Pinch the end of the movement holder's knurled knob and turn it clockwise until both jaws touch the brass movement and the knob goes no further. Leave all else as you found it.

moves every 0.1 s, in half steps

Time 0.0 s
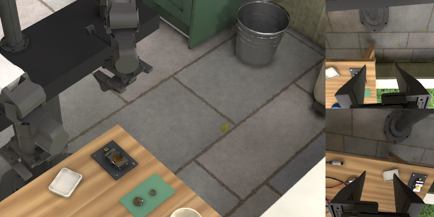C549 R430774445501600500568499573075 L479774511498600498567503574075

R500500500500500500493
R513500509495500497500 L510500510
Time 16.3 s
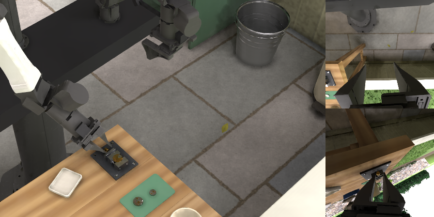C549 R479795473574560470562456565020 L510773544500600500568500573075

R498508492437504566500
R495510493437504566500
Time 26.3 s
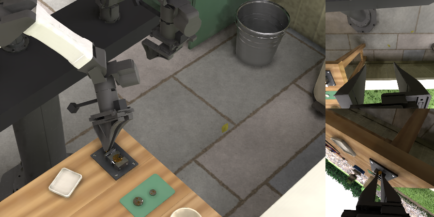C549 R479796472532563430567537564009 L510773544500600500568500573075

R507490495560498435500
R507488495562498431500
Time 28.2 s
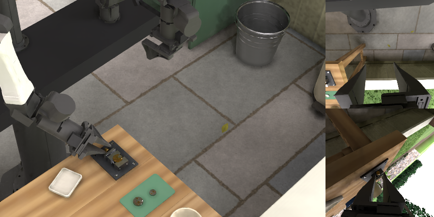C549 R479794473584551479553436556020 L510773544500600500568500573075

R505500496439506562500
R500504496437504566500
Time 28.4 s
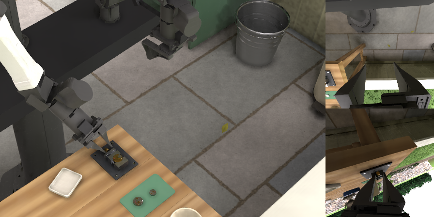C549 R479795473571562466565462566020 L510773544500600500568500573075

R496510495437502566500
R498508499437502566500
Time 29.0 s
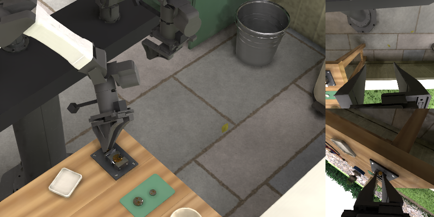C549 R479796473525561425563548560015 L510773544500600500568500573075

R496504500464500537500
R497506501480500521500
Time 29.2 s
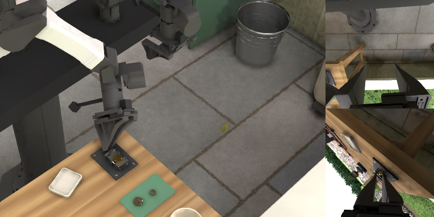C549 R478796473519556419558560555015 L510773544500600500568500573075

hold
R500504500
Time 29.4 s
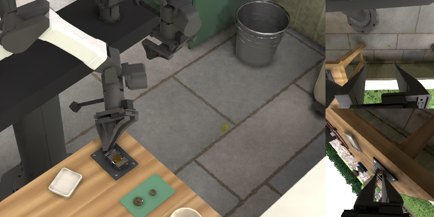C549 R478796473518555418557562554015 L510773544500600500568500573075

hold
R499506497496500503495
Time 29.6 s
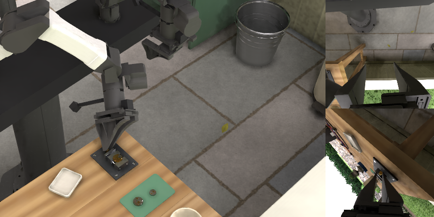C549 R478797473519555419557562555013 L510773544500600500568500573075

hold
R497502496496500503497
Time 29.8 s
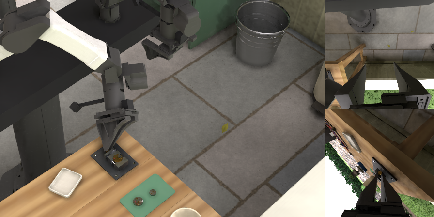C549 R478797473519555418556562555009 L510773544500600500568500573075

hold
R497502496497500501500
R501498494509500487500
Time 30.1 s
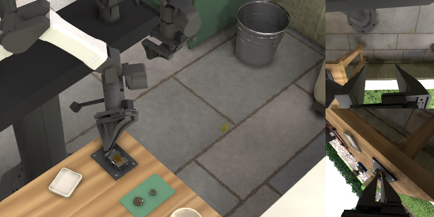C549 R478797473519555418557562554009 L510773544500600500568500573075

R504492493525500470500
R506490494545500451500
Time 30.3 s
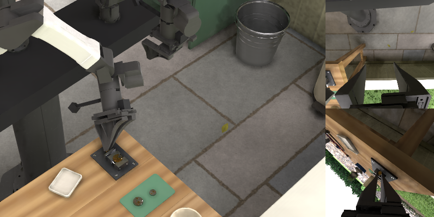C549 R478796472526560424563549560009 L510773544500600500568500573075

R506488494555498441500
R507488495561498433500
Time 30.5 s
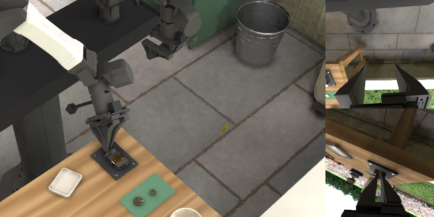C549 R479796472539567437570522568009 L510773544500600500568500573075

R507486495561498430500
R506486494560498432500
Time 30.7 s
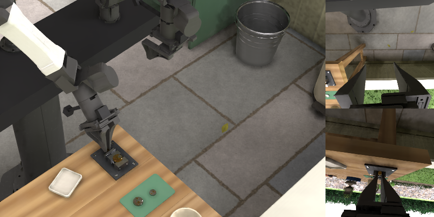C549 R479795472555568451571492570009 L510773544500600500568500573075

R505486496560498432500
R502494496560498435500
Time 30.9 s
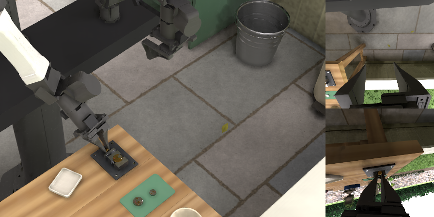C549 R479795472569563465566464566009 L510773544500600500568500573075

R496502498559498437500
R493504501559498437500
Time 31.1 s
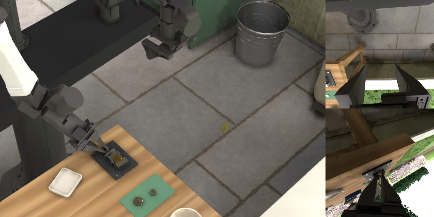C549 R478795471582552477555438556009 L510773544500600500568500573075

R492506502558496440500
R491504504545496454500
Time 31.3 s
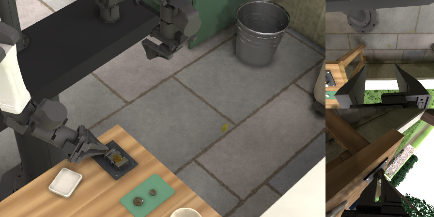C549 R478794472592537487539419543009 L510773544500600500568500573075

R490506501529498472504
R491506500516500488500
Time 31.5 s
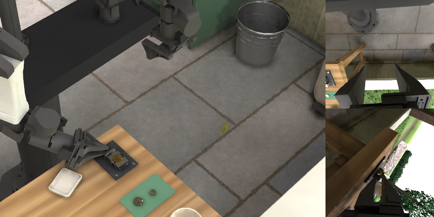C549 R477794472595530490531413537013 L510773544500600500568500573075

R493508501505500498500
R500504500493500510500
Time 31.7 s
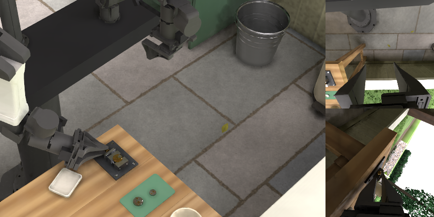C549 R477794472595530490531412537013 L510773544500600500568500573075

R506498501480502521507
R513496498461504538500
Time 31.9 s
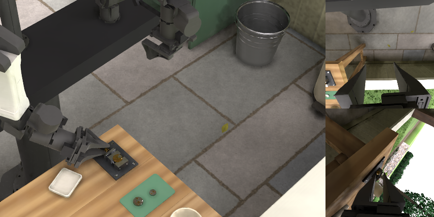C549 R478793472594533489535416541020 L510773544500600500568500573075

R513500498448506554500
R511500497440504561500
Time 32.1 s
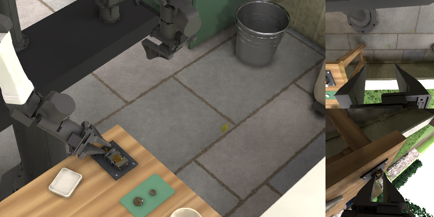C549 R479794473584551479553436556020 L510773544500600500568500573075

R506502494439504562500
R501506494437504566500
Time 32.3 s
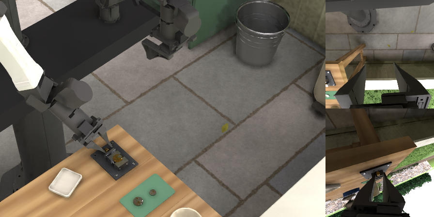C549 R480795473571562467565462566020 L510773544500600500568500573075

R497510494436504568500
R496508495436502568500
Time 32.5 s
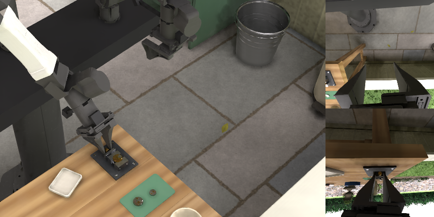C549 R479796472555569452571492570020 L510773544500600500568500573075

R498506499437502566495
R497504501438502564500
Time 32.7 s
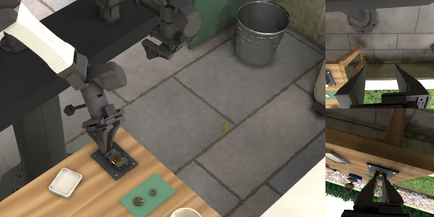C549 R478796472539568438570522568015 L510773544500600500568500573075

R499504502440502561500
R497504501449500552500
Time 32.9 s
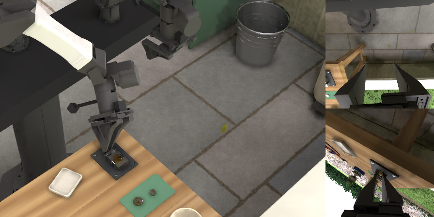C549 R478796473525561425564548560015 L510773544500600500568500573075

R498504499464500537500
R499504502480500521500
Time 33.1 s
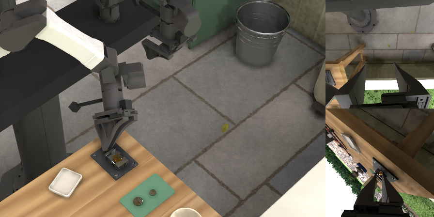C549 R478796472520557420559558556015 L510773544500600500568500573075

hold
hold
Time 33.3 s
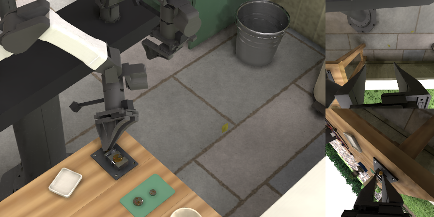C549 R478796473518555418557562554015 L510773544500600500568500573075

R501504498497500501495
hold
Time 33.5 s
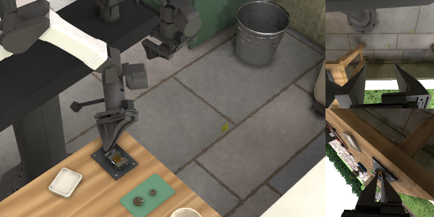C549 R478797473518555419557561555010 L510773544500600500568500573075

R498502499495500502497
R497502496
R498502495497500501500
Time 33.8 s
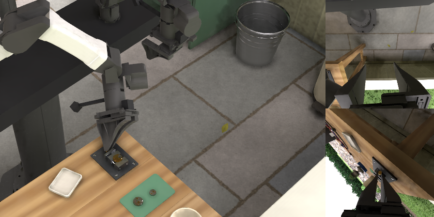C549 R478797473518555419557561555009 L510773544500600500568500573075

R498498495508500489500
R501492494525498470500
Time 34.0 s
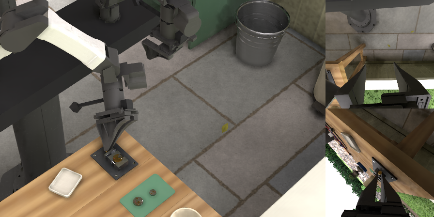C549 R479796472521557420560557557009 L510773544500600500568500573075

R504490493545498451500
R506490494555498441500
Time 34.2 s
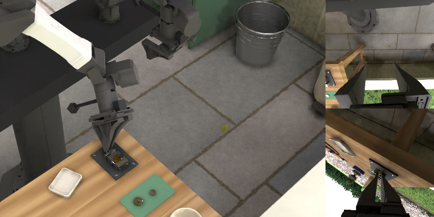C549 R479796472533564431568535565009 L510773544500600500568500573075

R506488494558498436500
R506486494560498432500
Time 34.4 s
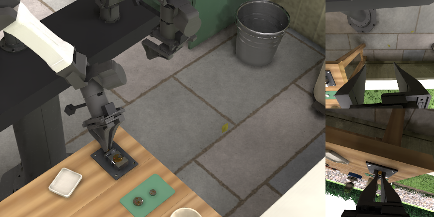C549 R479795472547568444572507569009 L510773544500600500568500573075

R505486496560498432500
R503488495560498432500
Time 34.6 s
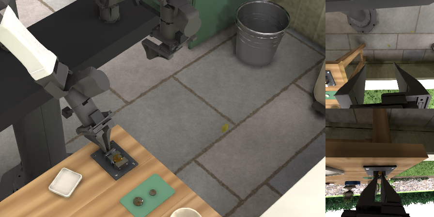C549 R479795472563566458569477568009 L510773544500600500568500573075

R500492496560498435500
R495498497559498437500
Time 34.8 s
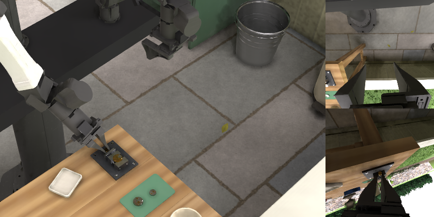C549 R479795472576558472561450562009 L510773544500600500568500573075

R492498498559498437500
R488500498558498440500
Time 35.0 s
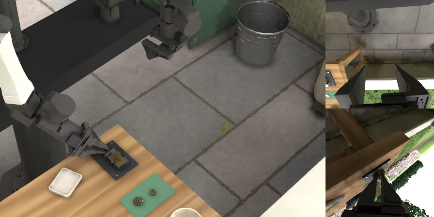C549 R478795471588545483547427550009 L510773544500600500568500573075

R487500500545498454500
R488502501531498472500
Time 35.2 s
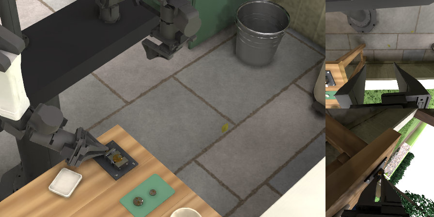C549 R477794472594533489535415540009 L510773544500600500568500573075

R488504501517500486500
hold
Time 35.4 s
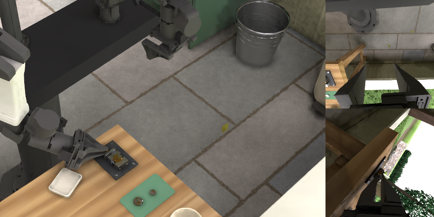C549 R477794471595530490531413537009 L510773544500600500568500573075

hold
R490504501504500500507
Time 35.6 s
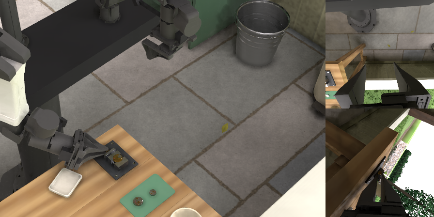C549 R477794471595530490531413537009 L510773544500600500568500573075

hold
R491508500
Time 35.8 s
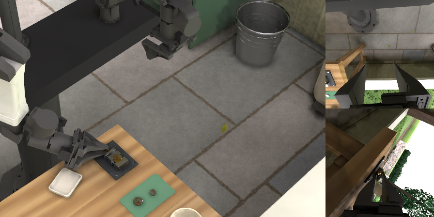C549 R477794472595529490530412537016 L510773544500600500568500573075

hold
R493508501
R490502506
R486496513502500501506
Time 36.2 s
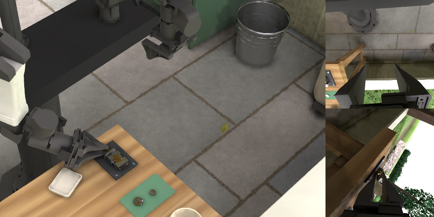C549 R477794472595529490530412537016 L510773544500600500568500573075

R478488520498500504500
R470484527493500512518
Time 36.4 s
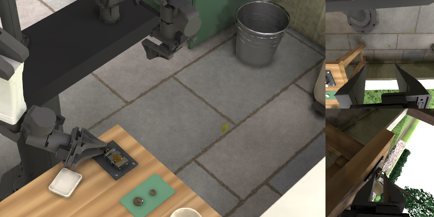C549 R475793474595529490531412537022 L510773544500600500568500573075

R471452532486500517500
R469432536480502524515
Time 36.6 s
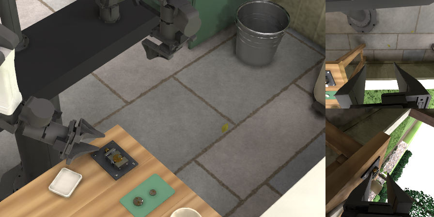C549 R473788476594533489534415540040 L510773544500600500568500573075

R470410534475502525500
R474406531472502526505
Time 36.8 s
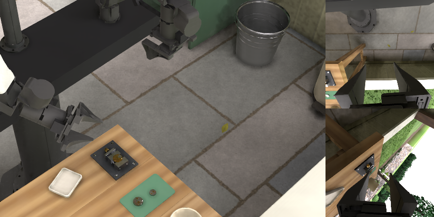C549 R471779480591539485541421546055 L510773544500600500568500573075

R478424524479500523500
R484442516485500515500
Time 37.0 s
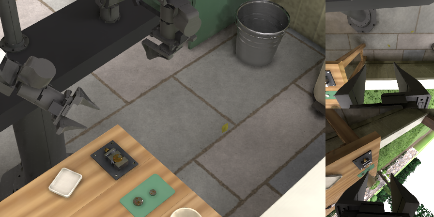C549 R468772483587546482548429552060 L510773544500600500568500573075

R493462508490500506500
hold
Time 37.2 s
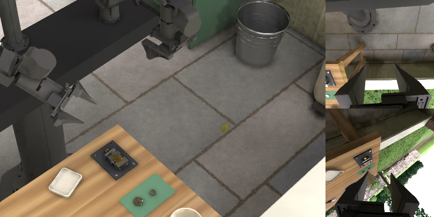C549 R467769484585549481551433554060 L510773544500600500568500573075

R506482501
hold
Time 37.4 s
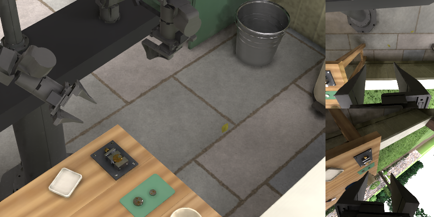C549 R467769484585549480551433554060 L510773544500600500568500573075

hold
hold
